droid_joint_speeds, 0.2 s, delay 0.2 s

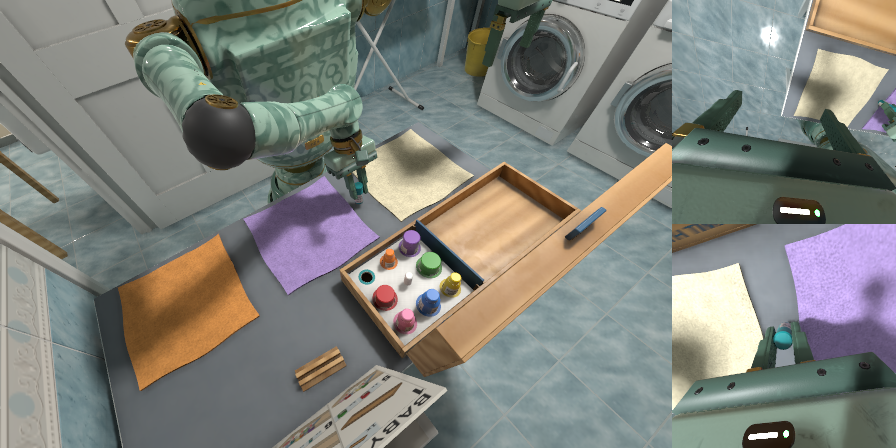R joints 104 6 -115 122 -140 88 -84, 355 1 854, 27 0 -96, 0 -100 0, 21. L joints 5 133 1 118 151 -80 45, 387 386 1072, 0 0 -100, 0 -100 0, 110. Torso joints 283. Base. Camera 771 -288 1422, -52 27 -81, 56 83 -8

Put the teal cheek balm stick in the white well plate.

[0.14, 0.41, 0.17, -0.04, 0.22, 0.02, -0.53, 1.00, -0.04, 0.00, 0.01, 0.00, -0.03, 0.03, 0.00, 0.00, 0.009, 0.000, 0.000, 0.00]
